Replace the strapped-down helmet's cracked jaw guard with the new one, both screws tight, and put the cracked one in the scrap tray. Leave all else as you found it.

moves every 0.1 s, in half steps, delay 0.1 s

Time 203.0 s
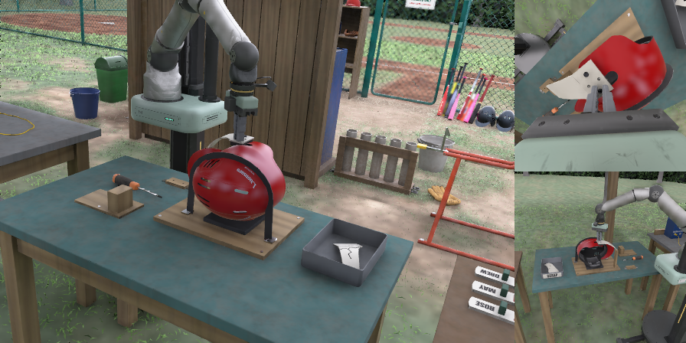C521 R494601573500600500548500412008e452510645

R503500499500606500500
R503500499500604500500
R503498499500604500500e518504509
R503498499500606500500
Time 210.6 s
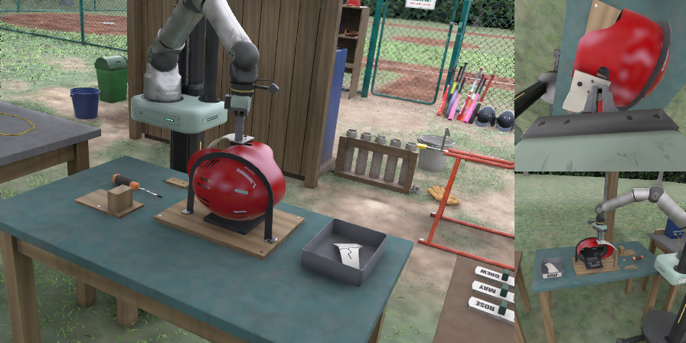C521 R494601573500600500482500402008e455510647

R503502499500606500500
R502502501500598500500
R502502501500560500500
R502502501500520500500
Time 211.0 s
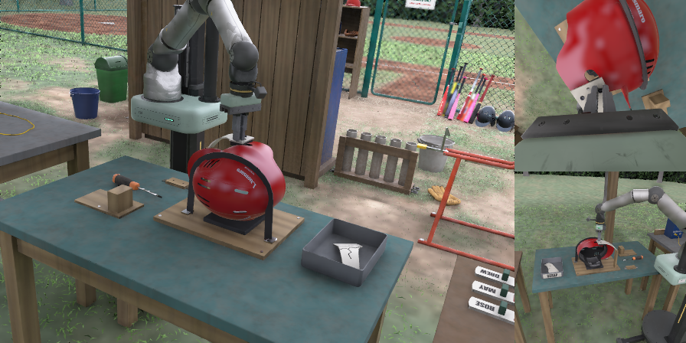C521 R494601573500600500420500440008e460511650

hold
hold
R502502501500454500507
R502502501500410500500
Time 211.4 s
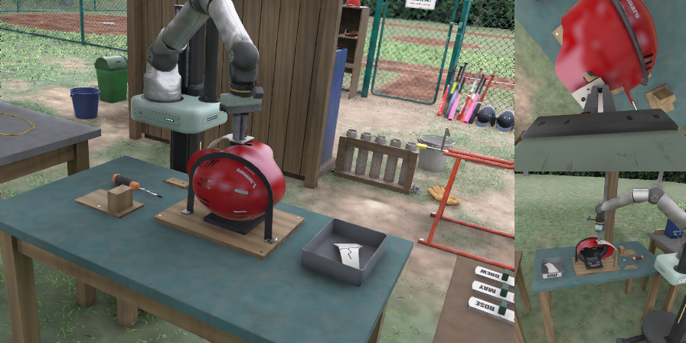C521 R494601573500600500420500440008e460511650

R502502501500394500500
R500500500498392499500
R500500500500392500500
R500500500500394500500
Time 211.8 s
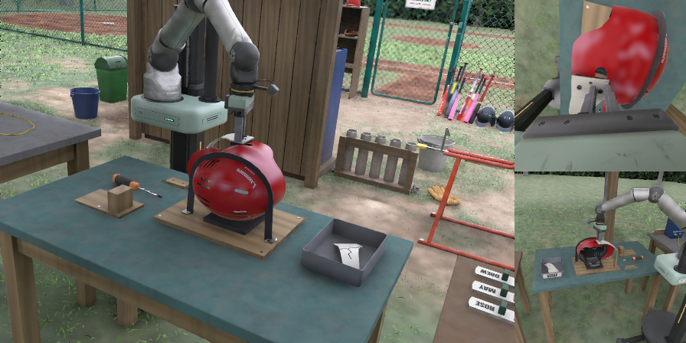C521 R495601573500600500488500401015e456510648

R500500500500394500500
R498500499500394500500
R500500500500396500500
R500500500500394500500
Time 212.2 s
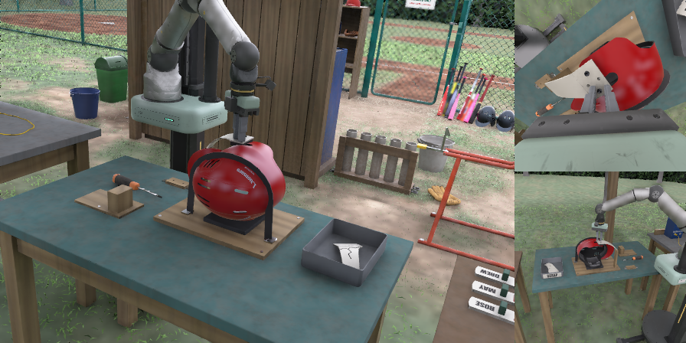C521 R494601573500600500563500422015e451510645

R500500500500394500500
R498500499500394500500
R500500500500394500500
R500500500500394500500e471508482
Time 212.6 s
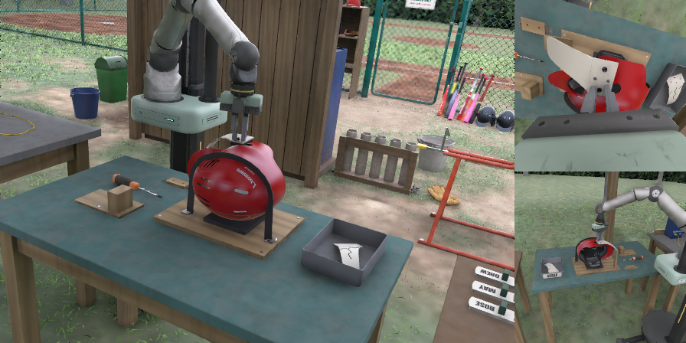C521 R494601573500600500600500492015e446511642

R500500500500394500500
R500500500500394500500
R502500501500396500500
R500500500500396500500
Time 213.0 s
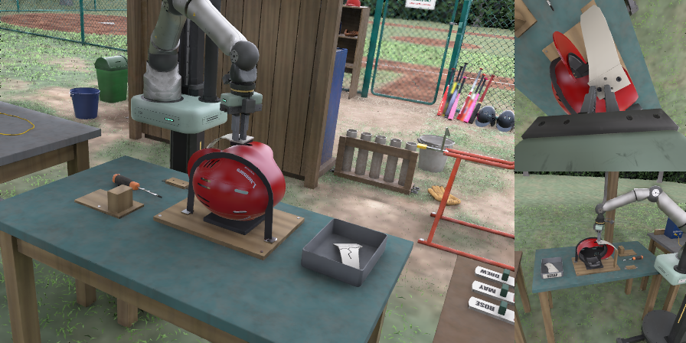C521 R495601573500600500575500567015e440513639

R498500499500394500500
R500500500500394500500
R500500500500394500500
R500500500500394500500
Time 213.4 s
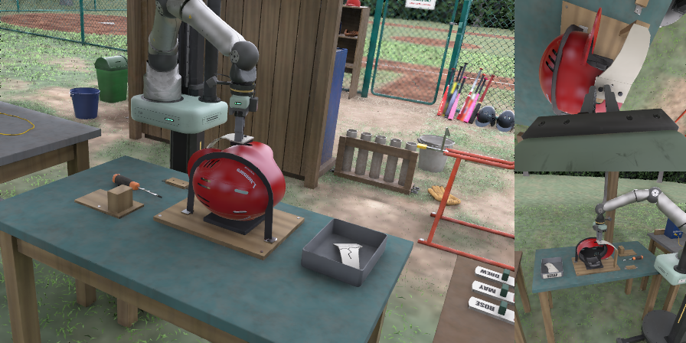C521 R495601573500600500504500600015e436515636

R500500500500394500500
R500500500498394499500
R500500500498394499500
R500500500500394500500
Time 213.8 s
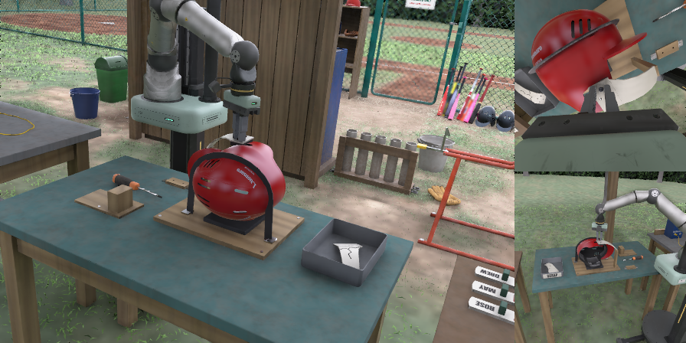C521 R495601573500600500430500572015e432518633

R500500500500394500500
R500500500500396500500e478522485
R500500500500396500500
R501502498498394499500
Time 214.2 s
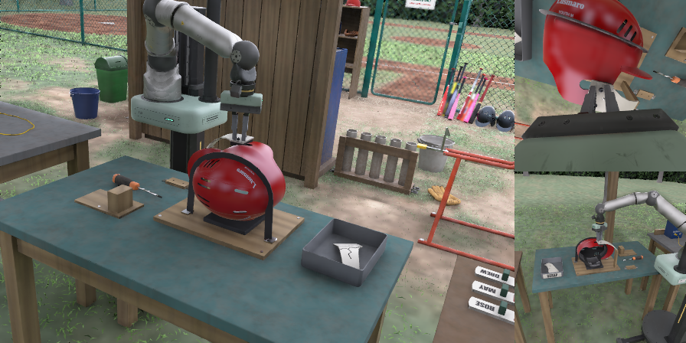C521 R495601573500600500400500500015e428522630

R500500500498394499500
R497500501500410500492
R500500500500484500500
R502500501500562500500
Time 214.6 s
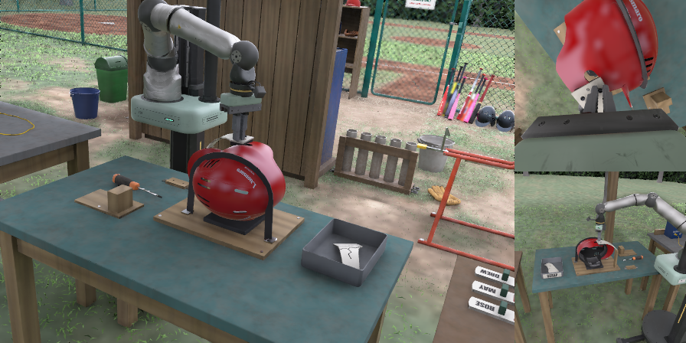C521 R494601573500600500422500437008e424525628

R502500501500600500500
R502500501500606500497e513486510
R502500501502606501505
R502500501501606498500
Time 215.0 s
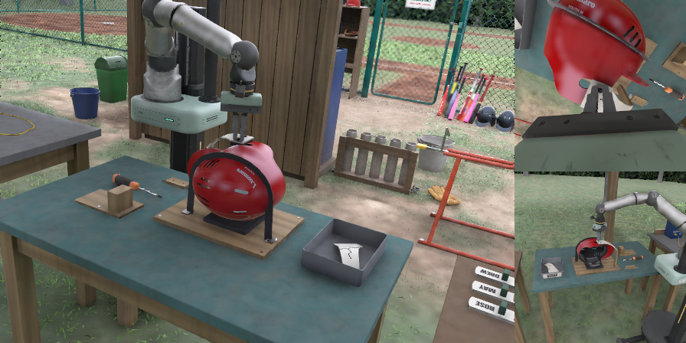C521 R494601573500600500400500505008e427522630

R504500502500606500500
R504500502500606500500
R504500500500606500500
R504500500501606498500
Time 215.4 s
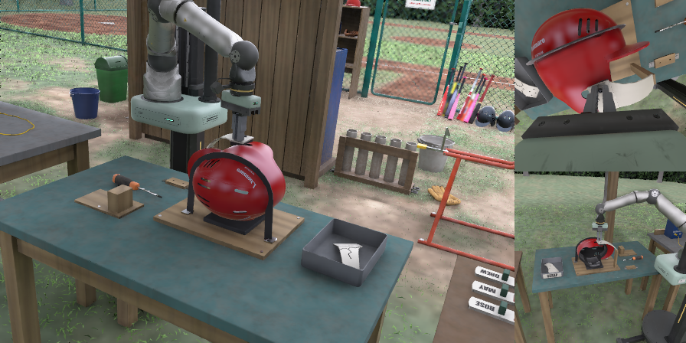C521 R494601573499600500435500576008e431518632

R504500500501606498500
R504500500500606500500
R507500499500606500500
R507500499498606499500
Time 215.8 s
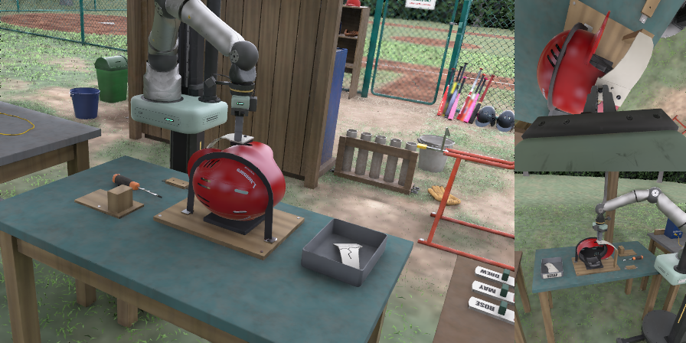C521 R494601573499600501510499600008e435515636

R505500498498606499500
R505500498499606497500
R505500498499606497500e515492510
R505500498500606500500
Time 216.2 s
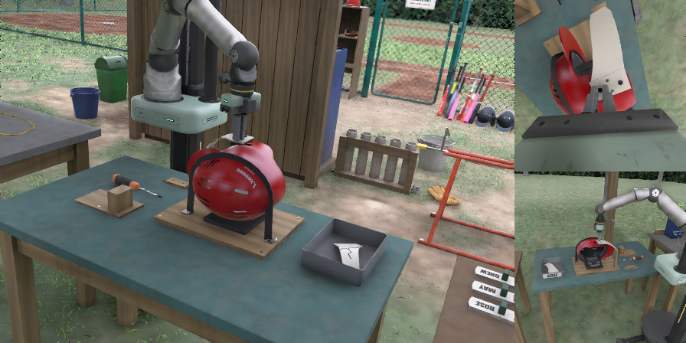C521 R494601573500600500579500562008e440513639

R503500497500606500500
R503500499498606499500
R503500499498606499500
R504500500500604500500
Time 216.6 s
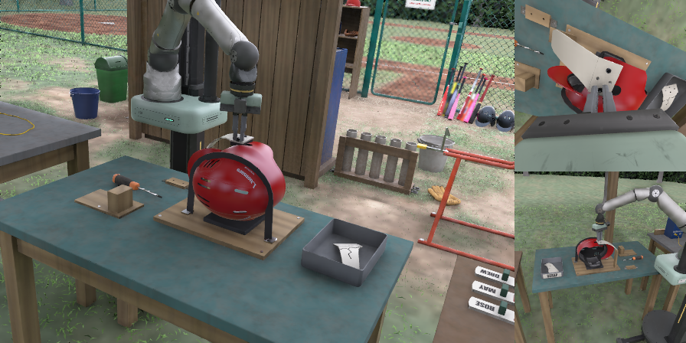C521 R494601573499600500599501485008e444511641

R504500500500604500500
R503500499498606499500
R503502499498606499500
R503502499500606500500
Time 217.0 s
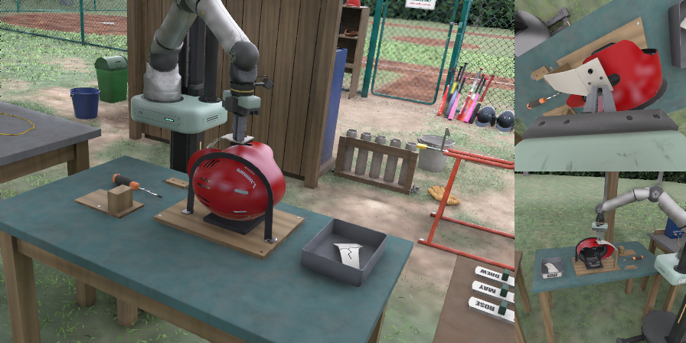C521 R494601573499600500558500419008e450511645

R504502500500606500500
R504502500498606499500
R503502499498606499500
R503502499500606500500
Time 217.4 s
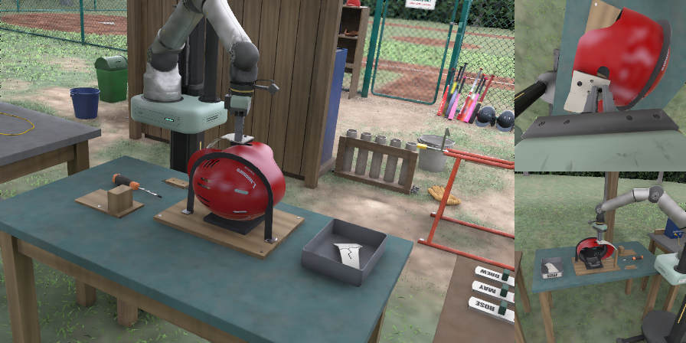C521 R494601573500600500481500402008e455510648

R503502499500606500500
R503502499500598500500
R503502499498562499500
hold
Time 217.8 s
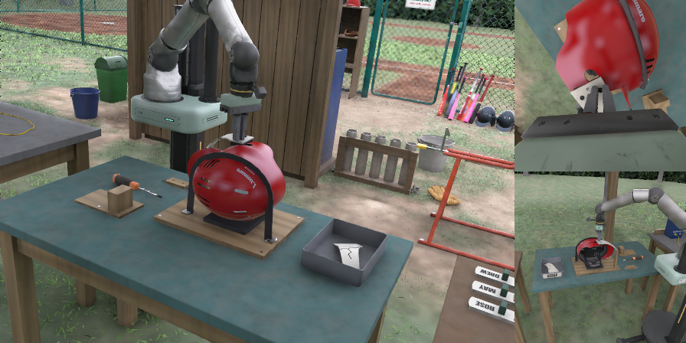C521 R494601573500600500420500440008e460511650

hold
hold
R503502499501454498510
R503500499501410498507
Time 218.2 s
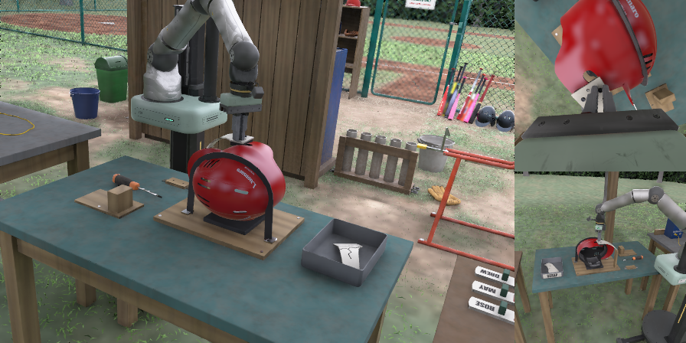C521 R494601573500600500420499440010e461511651

R500500500500394500500
R500500500500392500500
R500500500500394500500
R500500500500396500500
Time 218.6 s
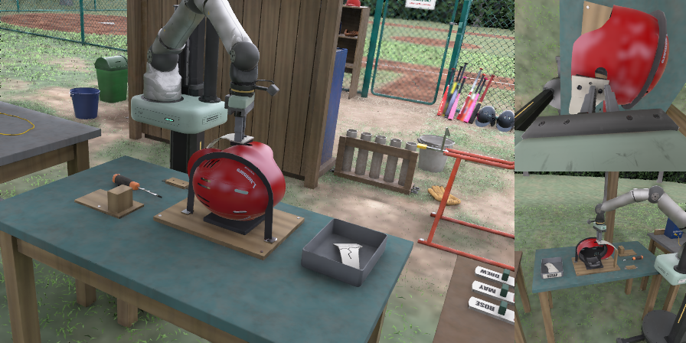C521 R494601573500600500487500401015e456511648

R502500501500394500500
R500500500500394500500e470500483
R498500499500394500500
R498500499500396500500
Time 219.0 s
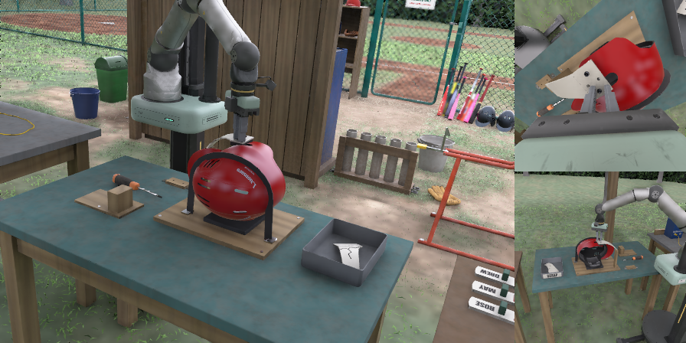C521 R495601573500600500563500422015e451511645

R500500500500396500500
R500500500501394498500
R500500500501394498500
R500500500500394500500
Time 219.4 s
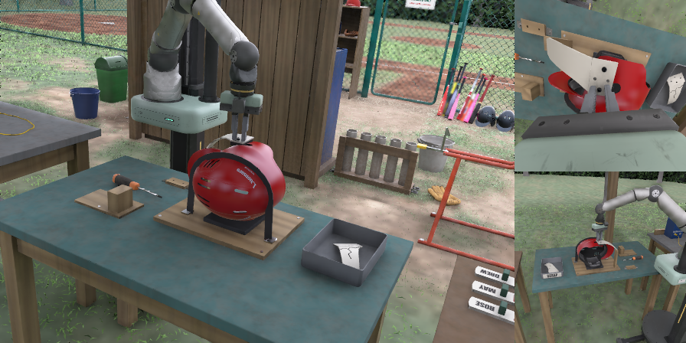C521 R494601573500600500600500491015e445511642

R500500500499394502500
R500500500500394500500
R500500500500396500500
R500500500500396500500
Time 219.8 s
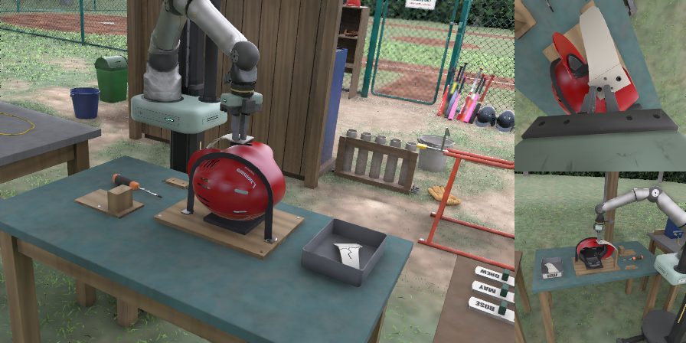C521 R494601573500600500576500566015e441513639

R502500501500394500500
R500500500500394500500
R498500499500394500500
R500500500500396500500
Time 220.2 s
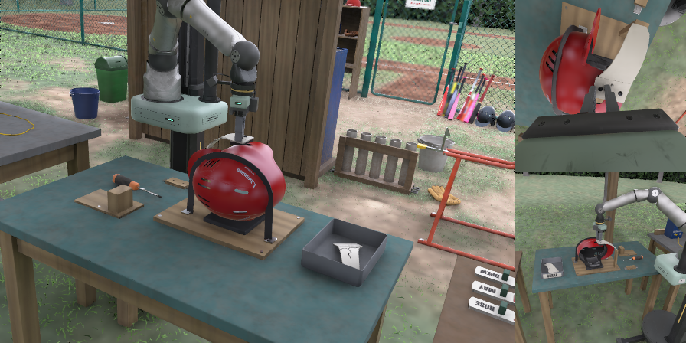C521 R495601573500600500505500600015e436515636

R500500500500396500500
R500500500500394500500e474518483
R500500500501394498500
R498502499501410498492
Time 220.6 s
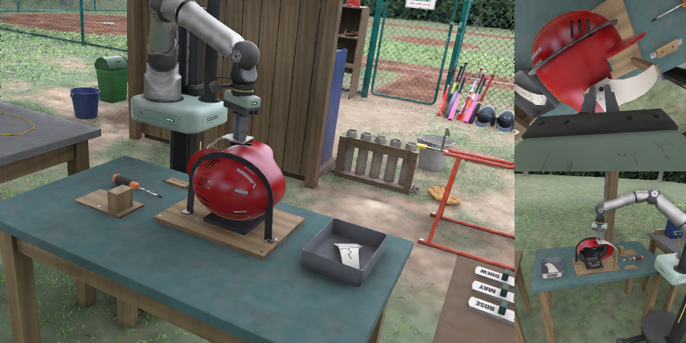C521 R495601573500600500432499573015e432518633

R500500500498484499500
R503500499498562499500
R503502499500600500500
R503502499500608500497
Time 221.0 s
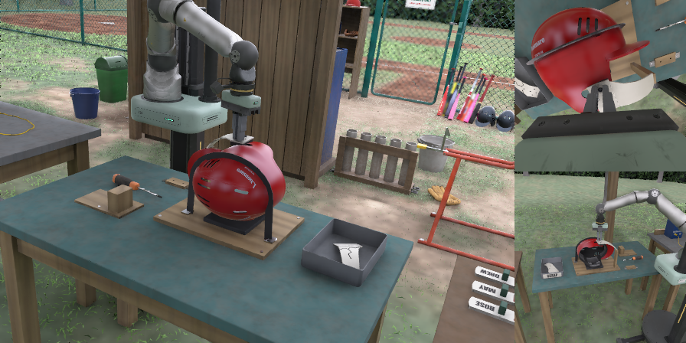C521 R494601573500600500435500576008e430518632

R503502499500608500500
R503502499500608500500
R504502500500608500500
R504502500500608500500
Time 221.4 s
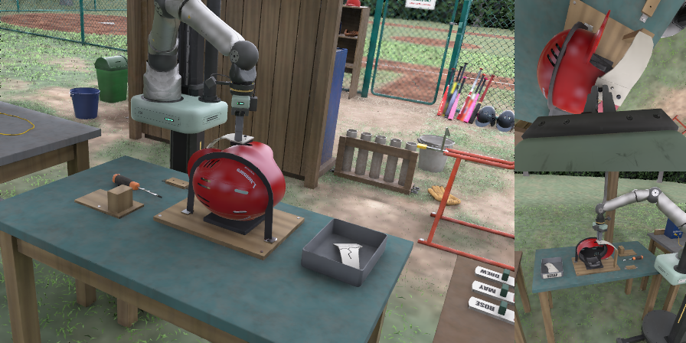C521 R494601573500600500510500600007e435515635

R504502500500608500500
R503502497500608500500
R503502497498608499500
R503502497498610499500
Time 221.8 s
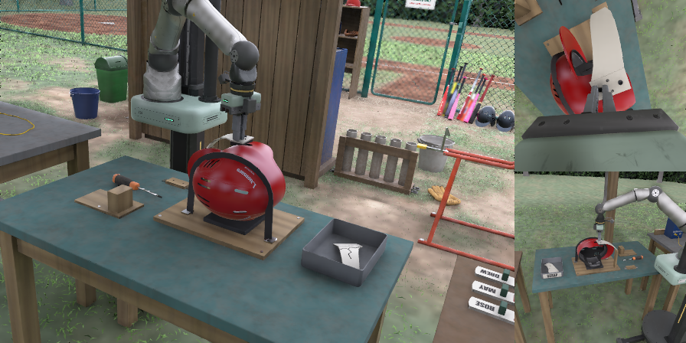C521 R494601573499600501578500562007e440513639

R504502500499608497500e517492511
R503502499501608498500
R503502499500608500500
R503502499500608500500
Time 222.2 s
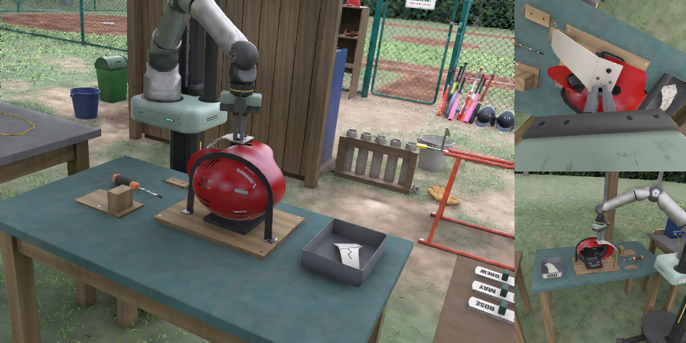C521 R494601573500600501599500486007e444511641

R503502499500608500500
R503502499500608500500
R503502499498608499500
R503502499498608499500
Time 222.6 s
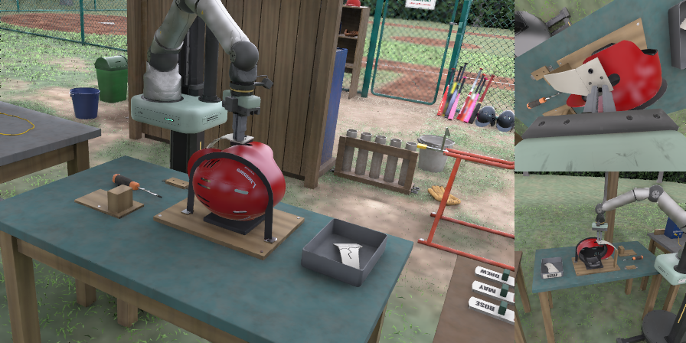C521 R494601573500600501559501419007e449511644

R503502499500608500500
R503502499500608500500
R503502499500608500500
R503502499500608500500
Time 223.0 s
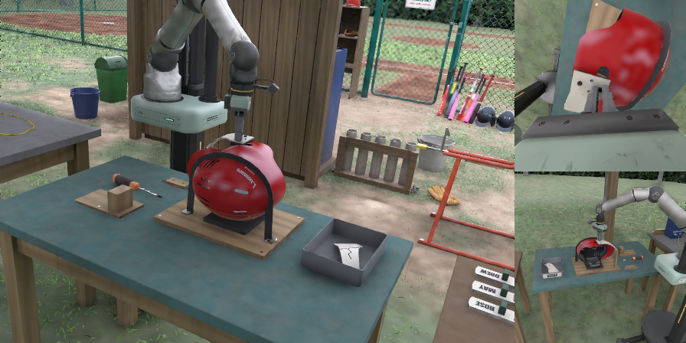C521 R494601573500600500483500402007e455510647

R503502499500608500500
R503502499500602500500
R503502499498564499500
R503502499498524499500
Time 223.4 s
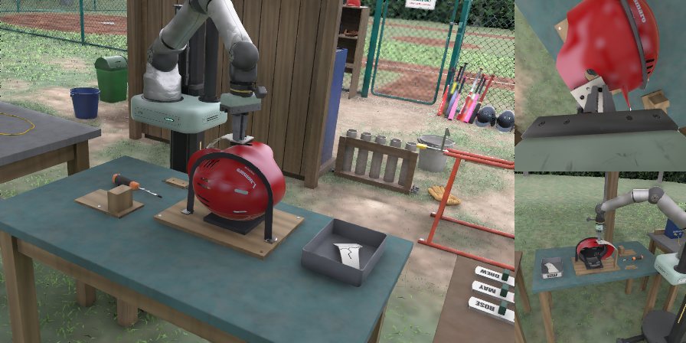C521 R494601573500600501421500439007e460511650

hold
hold
R500500500500500500500
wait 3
R500500500500500500507
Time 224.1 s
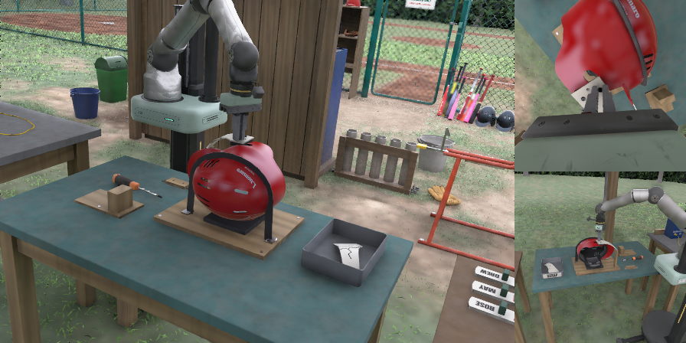C521 R494601573500600500418500443007e460511651

hold
hold
R503486499498496499500
R503466499499490497500
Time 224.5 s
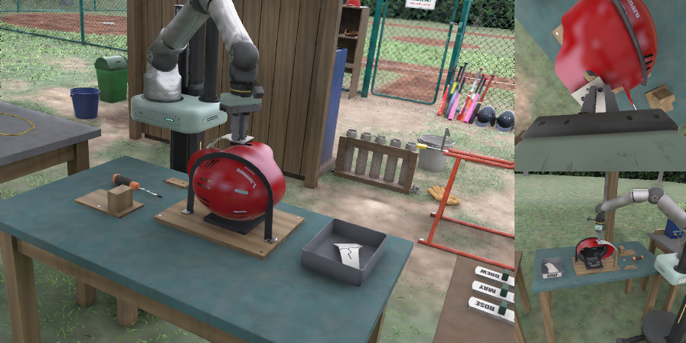C521 R494601573500600500418500442014e460511651

R495442502496464494500
R480428507491434490533
R450452521487420488500
R417494533485416490500
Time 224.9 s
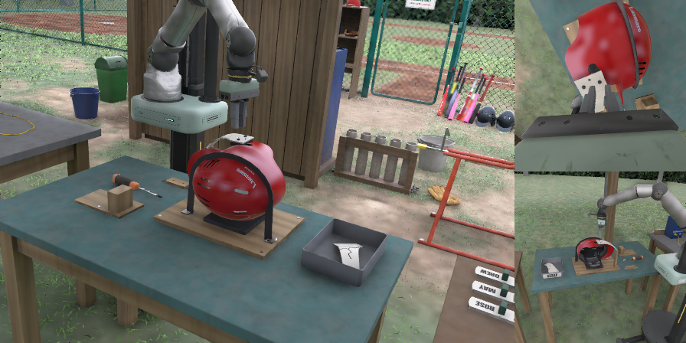C521 R493590573505600497437501422032e455504654

R399520541482416491500
R396524544480416492500
R396526544477416493500
R396528544476416495500
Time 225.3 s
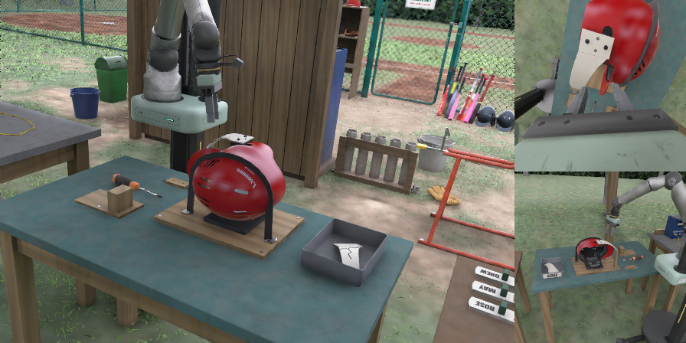C521 R472591582516598490495491401047e436490662

R398528543476418497500
R402530540473420498500
R405534537470422499500
R410540537468424500500
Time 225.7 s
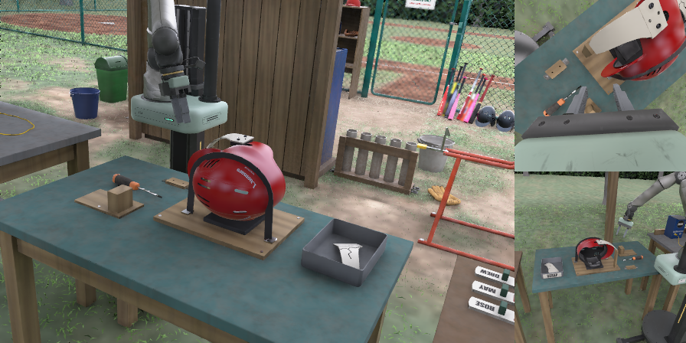C521 R450598591528595484552471420047e417484668

R413546534465426501500
R418550531464428503500
R421556530464428505500
R421562530459426505500
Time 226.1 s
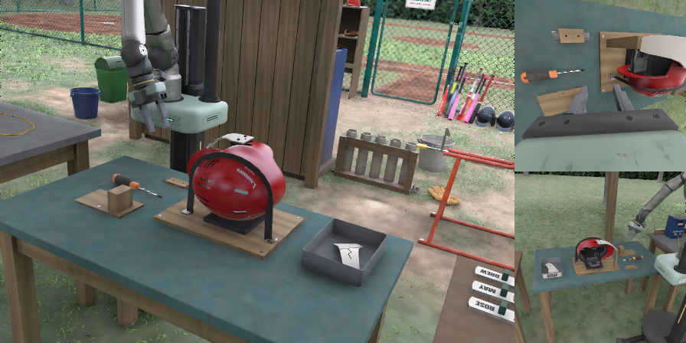C521 R432608599537590479585457469047e396486669

R421568530455426505500
R425574530452428506500
R431582526451430508500
R436588524451430510500
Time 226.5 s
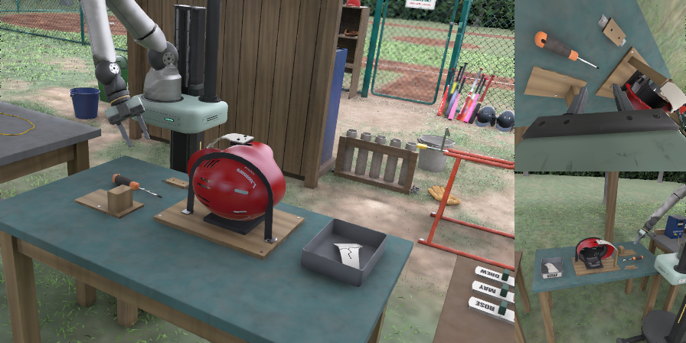C521 R415622606547584473586462533047e362501671

R442588522451436510500
R450580521455446510500
R464564515464458509500
R478544511476472505500
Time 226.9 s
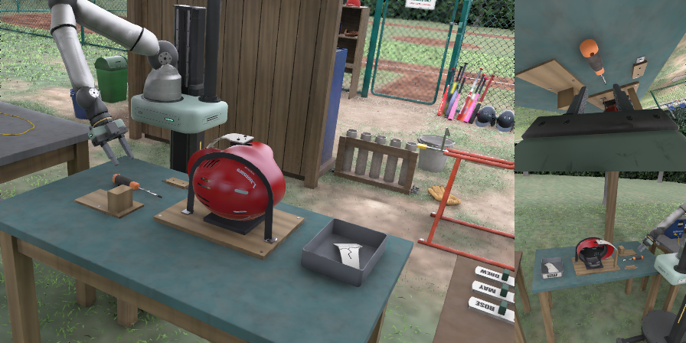C521 R403641611556577469560488579047e336528679

R487526505486486503500
R494510504495494502500
hold
hold
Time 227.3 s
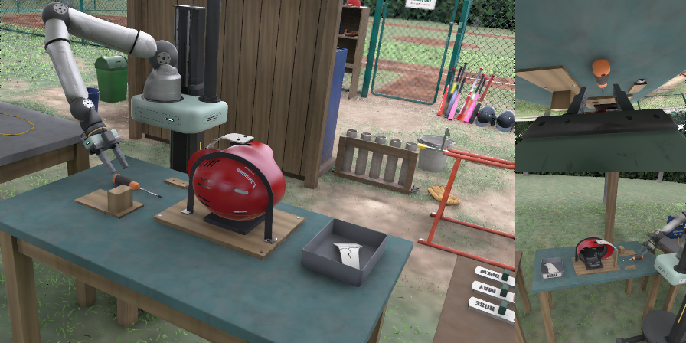C521 R399648613559574467549500587047e330538683

R504514500
R508530501
R506538500
R502538501
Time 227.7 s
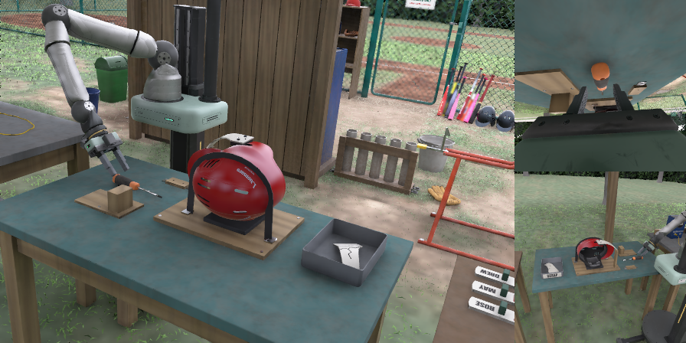C521 R400651613558574468549500587047e330540681

R502534501
R500526500
R497516501
hold
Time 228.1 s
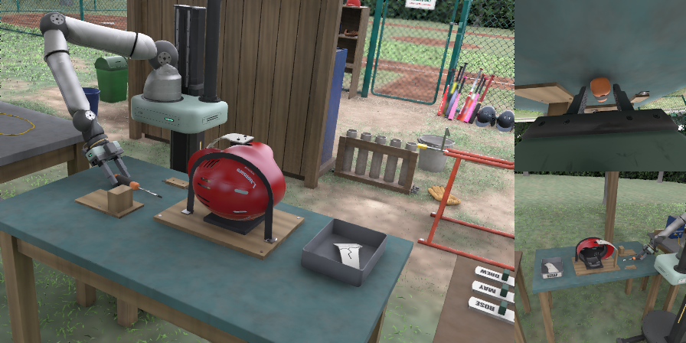C521 R401658613558574468548500587047e329547679

hold
R501498498500500500460
R501500498500500500460
R500500500500500500464
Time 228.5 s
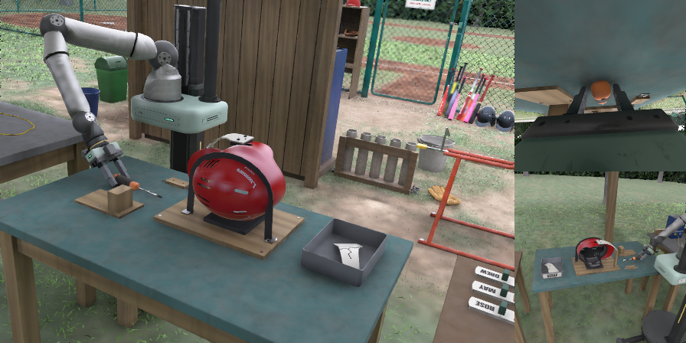C521 R400659613558574468549500587036e329547679

hold
hold
hold
R498484499503498508500
R494466498506496517500
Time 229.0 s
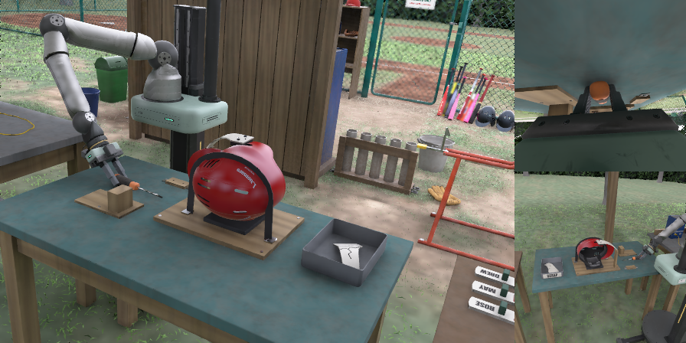C521 R400659613558574467549500587031e329547679

R493444495512492529500
R492426493515490538500
R496420490514488545500
R498420488513486547500
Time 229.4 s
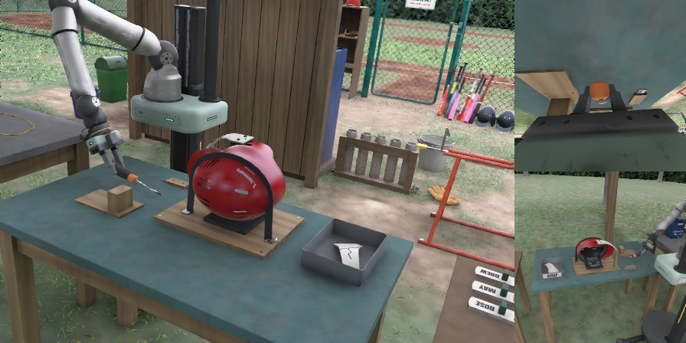C521 R399647612543587476544503590031e346521667

R501424487511484548500
R505428487508482549500e675410489
R511436489504482549500e655434501
R513444490504482549500e638454506
